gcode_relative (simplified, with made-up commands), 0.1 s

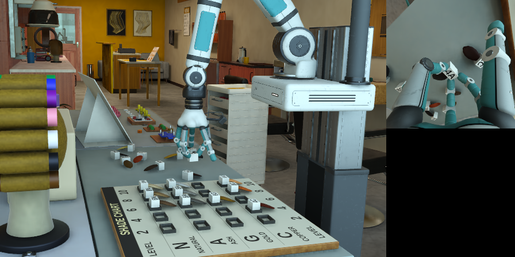R 382 -29 68, 0 0 -100, 99 17 0, 28, tips 0 -21 145, 100 -32 140, 13 19 146, -13 19 146, -101 -33 140. Base. Camera 684 1478 433, -19 -96 -18, -98 19 2

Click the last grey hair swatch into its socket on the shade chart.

G91 G1 X3.8 Y22.3 Z4.2 A0.2 B0.1 C-4.7 S13.6
M100 (thumb) 0.0 2.5 -2.6
M100 (middle) -1.6 -2.1 -2.1
M100 (ring) 1.3 -2.2 -2.6
